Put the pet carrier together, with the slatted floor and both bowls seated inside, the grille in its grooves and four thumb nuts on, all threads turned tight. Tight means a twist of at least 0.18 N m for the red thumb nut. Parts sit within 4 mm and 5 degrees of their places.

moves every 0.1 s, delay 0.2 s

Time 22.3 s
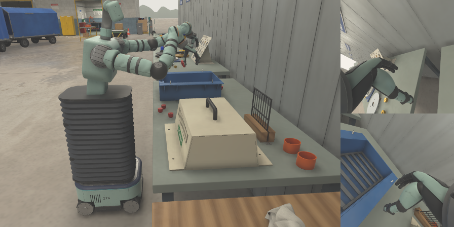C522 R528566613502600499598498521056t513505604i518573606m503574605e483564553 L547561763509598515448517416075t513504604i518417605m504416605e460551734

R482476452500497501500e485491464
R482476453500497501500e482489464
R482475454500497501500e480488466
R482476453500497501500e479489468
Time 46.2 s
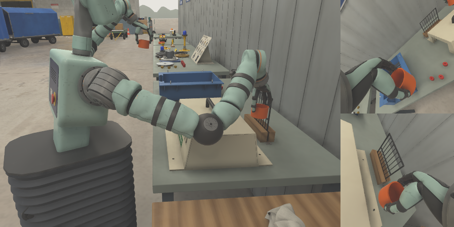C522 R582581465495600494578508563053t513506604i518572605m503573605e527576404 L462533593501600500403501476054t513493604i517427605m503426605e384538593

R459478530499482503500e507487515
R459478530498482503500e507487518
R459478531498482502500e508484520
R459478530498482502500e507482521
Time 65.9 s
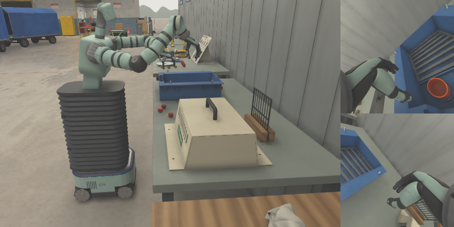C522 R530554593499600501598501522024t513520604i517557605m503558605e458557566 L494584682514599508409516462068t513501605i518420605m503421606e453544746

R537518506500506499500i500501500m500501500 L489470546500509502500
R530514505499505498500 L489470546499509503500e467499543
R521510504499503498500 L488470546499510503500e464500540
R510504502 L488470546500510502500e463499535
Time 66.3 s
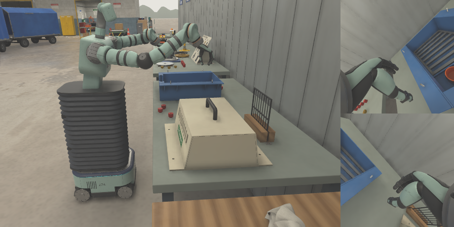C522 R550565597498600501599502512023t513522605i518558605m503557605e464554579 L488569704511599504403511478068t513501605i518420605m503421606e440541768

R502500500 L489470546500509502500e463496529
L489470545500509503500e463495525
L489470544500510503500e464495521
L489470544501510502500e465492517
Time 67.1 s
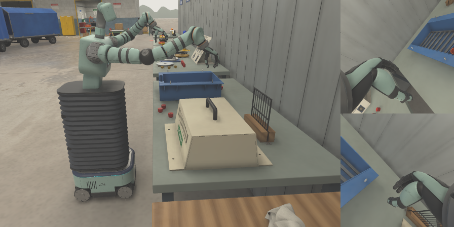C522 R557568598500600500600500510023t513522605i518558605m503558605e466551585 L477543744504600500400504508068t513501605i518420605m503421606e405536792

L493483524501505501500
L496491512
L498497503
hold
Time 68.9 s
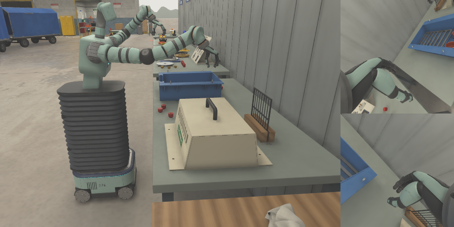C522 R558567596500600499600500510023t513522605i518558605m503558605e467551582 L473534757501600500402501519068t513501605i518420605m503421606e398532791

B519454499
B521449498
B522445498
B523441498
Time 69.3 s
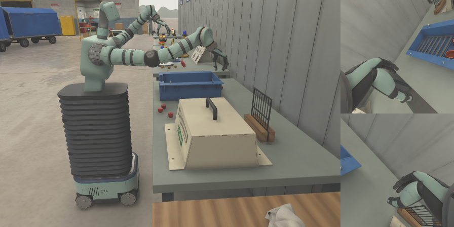C522 R567568576500600500600500509023t513522605i518558605m503558605e475551566 L484533738501600500402501520068t513501605i518420605m503421606e408532776

B524439497
B525438497
B525439497
B524442498
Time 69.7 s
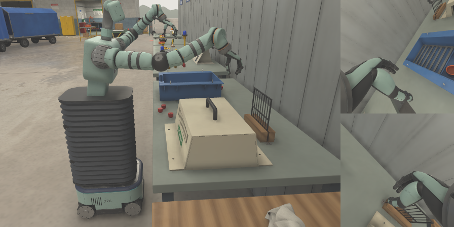C522 R579568549500600500600500508023t513522605i518558605m503558605e487551541 L497533712501600500402501521068t513501605i518420605m503421606e421532751

B522445498
B520450498
B518456498
B515463498
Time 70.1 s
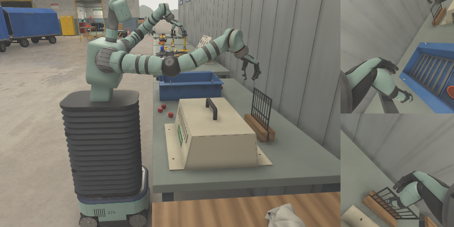C522 R592568523500600500600500508023t513522605i518558605m503558605e500551515 L511533686501600500402501521068t513501605i518420605m503421606e434532725

B512471499
B508480499
B504489499
hold
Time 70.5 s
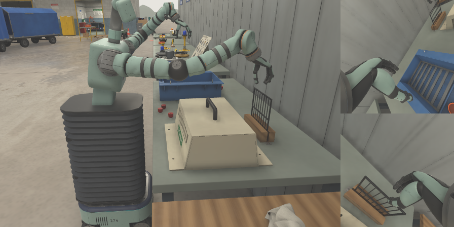C522 R599568507500600500600500507023t513522605i518558605m503558605e507551498 L519533670501600501402501522068t513501605i518420605m503421606e443532709

hold
hold
hold
R499500498
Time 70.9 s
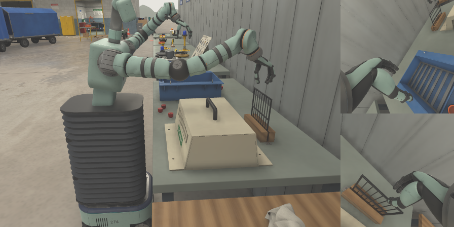C522 R599568506500600500600500507023t513522605i518558605m503558605e508551495 L519533670501600500402501522068t513501605i518420605m503421606e445532706

hold
hold
hold
hold
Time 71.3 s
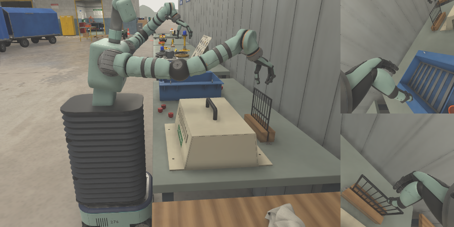C522 R599568506500600500600500507023t513522605i518558605m503558605e508551495 L520533670501600500402501522068t513501605i518420605m503421606e445532706

hold
R501507502
R503514504500499500500
R502516503
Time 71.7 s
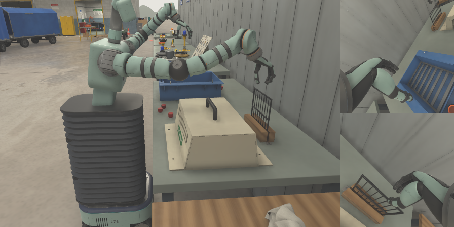C522 R599568506500600500600500507023t513522605i518558605m503558605e508551495 L519533670501600500402501522068t513501605i518420605m503421606e445532706

R500514501
R498508500
hold
hold
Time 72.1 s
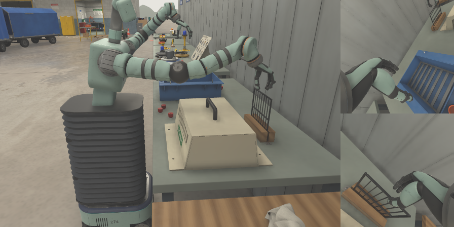C522 R601575508500600500600500508023t513522605i518558605m503558605e509554496 L519533670501600500402501522068t513501605i518420605m503421606e445532706

hold
R499503499
R499508498
R498510499
R498508499
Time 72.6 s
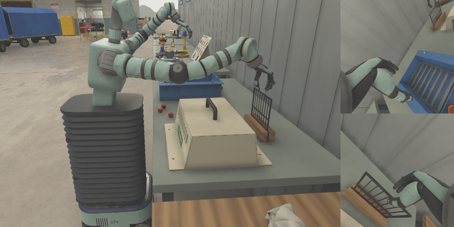C522 R601576508500600500600500508023t513522605i518558605m503558605e508555496 L519533670501600500402501522068t513501605i518420605m503421606e445532706

R498504500
hold
hold
hold
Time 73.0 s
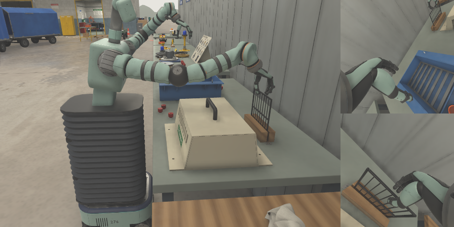C522 R601580507500600500600500508023t513522605i518558605m503558605e508558495 L519533670501600500402501522068t513501605i518420605m503421606e445532706

R498498499t500505500i500495500m500495500
hold
Rt500505500i500495500m500495500
Rt500505500i500495500m500495500
Rt500505500i500495500m500495500
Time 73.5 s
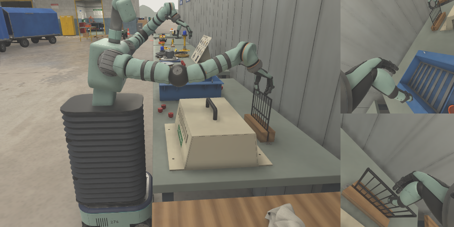C522 R601580507500600500600500508017t513525605i518554605m503554605e508558495 L519533670501600500402501522068t513501605i518420605m503421606e445532706

Rt500505500i500495500m500495500
Rt500505500i500494500m500495500
Rt499505500i500494500m500495500
Rt500502499i500498499m500499499
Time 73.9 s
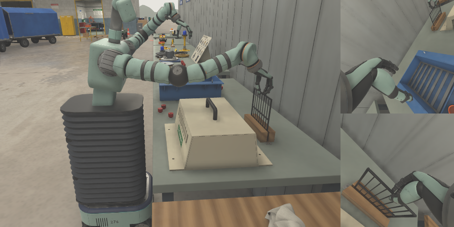C522 R601580507500600500600500508005t513530605i518549605m503548605e508558495 L519533670501600500402501522068t513501605i518420605m503421606e445532706

Rt501509496i499496497m500498498
Rt501515494i499493496m500496497
Rt502518493i499490496m500495498
Rt502516494
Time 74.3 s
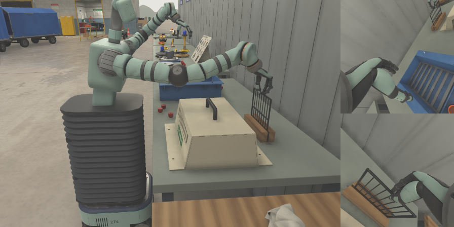C522 R601580507500600500600500508002t513531605i518546605m503547605e508558495 L519533670501600500402501522068t513501605i518420605m503421606e445532706

Rm501494497
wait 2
R498488500
R498478500
R498473500
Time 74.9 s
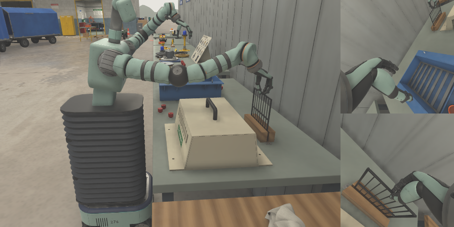C522 R601580507500600500600500508001t513533604i518546605m504547605e508558495 L519533670501600500402501522068t513501605i518420605m503421606e445532706

R497471500
R497470500
R497470500
R496465501
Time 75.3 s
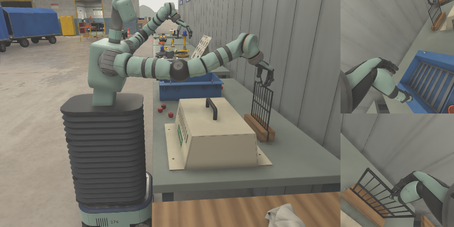C522 R601572507500600500600500508001t513533604i518546605m504547605e509551497 L519533670501600500402501522068t513501605i518420605m503421606e445532706

R493459505
R486458515
R478463525501500500500
R472474532
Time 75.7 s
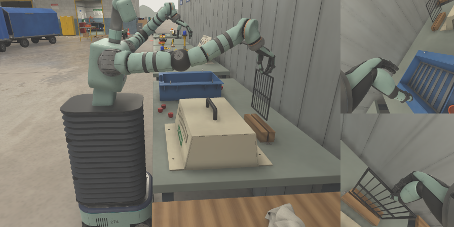C522 R600556508500600500600500508001t513533604i518546605m504546605e510541500 L520533670501600500402501522068t513501605i518420605m503421606e445532706

R468484537501500500500
R467490539e500516500
R467492540502500501500e500511502
R467493540
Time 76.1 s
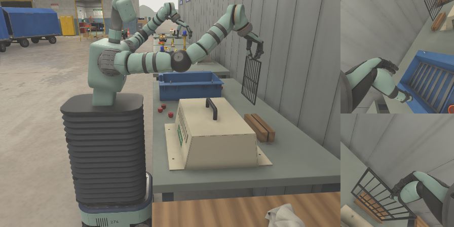C522 R589544521501600501600499508001t513533604i518546605m504546605e510545500 L519533670501600500402501522068t513501605i518420605m503421606e445532706

R467493540
R467493540502499501500
R467492540
R467492539502500501500e500485501
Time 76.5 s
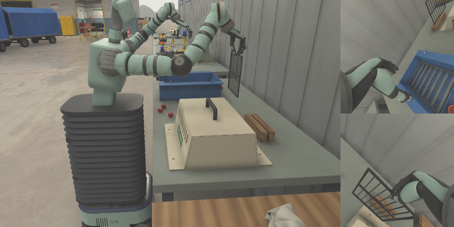C522 R574541539501600502600499508001t514533604i518546605m504546605e510549501 L519533670501600500402501522068t513501605i518420605m503421606e445532706

R467493539e500481501
R466493539502500501500
R467492540e500477509
R467492540502500501500e499474510
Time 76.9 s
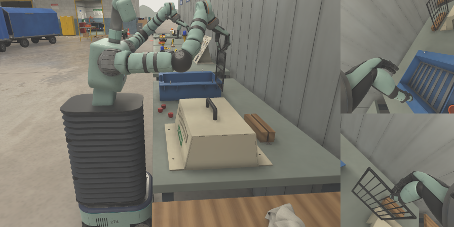C522 R560539556501600504600499508001t514533604i518546605m504546605e510543502 L519533670501600500402501522068t513501605i518420605m503421606e445532706

R467493539
R468493538t501515494i499489495m500495498
R470492536502500501500
R475493528
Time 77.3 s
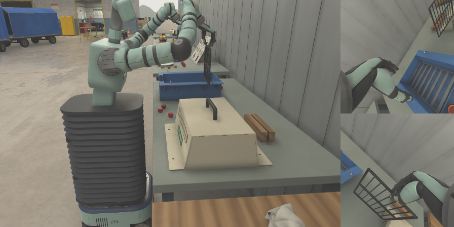C522 R547537571500600506600499508001t514533604i518546605m504546605e510532506 L519533670501600500402501522068t513501605i518420605m503421606e445532706

R482495519
R490497509
hold
hold
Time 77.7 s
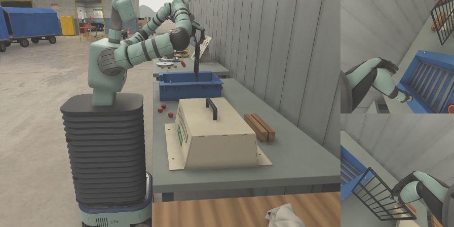C522 R535534586500600507600500507001t513533604i517546605m504546605e509523514 L519533670501600500402501522068t513501605i518420605m503421606e445532706

hold
hold
hold
B499502500
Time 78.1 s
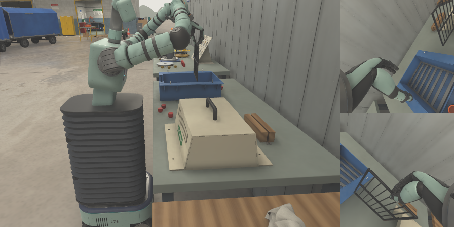C522 R534534587499600507600500507001t513533604i517546605m504546605e508523514 L519533670501600500402501522068t513501605i518420605m503421606e445532706

B495508500
B489517500
B482526500
B477534501
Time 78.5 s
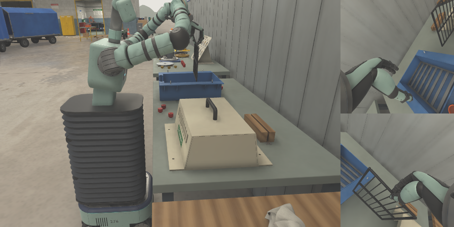C522 R534535588499600508600500508001t513533604i517546605m504546605e507523516 L519533670501600500402501522068t513501605i518420605m503421606e444532708

B473540501
B469546500
B467550500
B465553501
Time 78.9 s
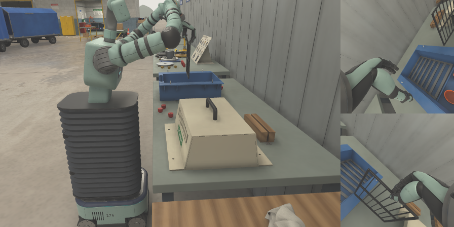C522 R524534599499600508600500508001t513533604i517546605m504546605e497522529 L509533682501600500402501522068t513501605i518420605m503421606e432532721

Rt500515494 B464554501
B464555501
B465553501
B467550501
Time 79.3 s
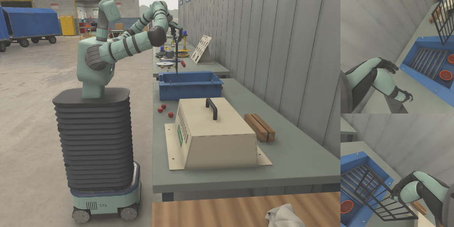C522 R505534624499600507600500508001t513533604i517546605m504546605e480523552 L490533707501600500402501521068t513501605i518420605m503421606e415532743

B471544501
R500498496501500500500 B475538500
Re502506504 B479532500
B484524500
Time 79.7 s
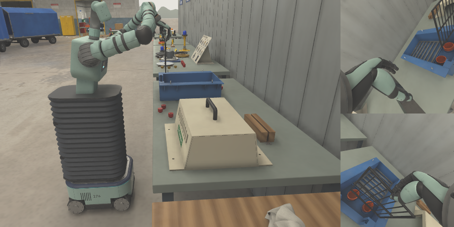C522 R488534646499600507600500508001t513533604i517546605m504546605e464523573 L473533729501600500402501521068t513501605i518420605m503421606e399532764

B490515500
B496506500
hold
R501499496
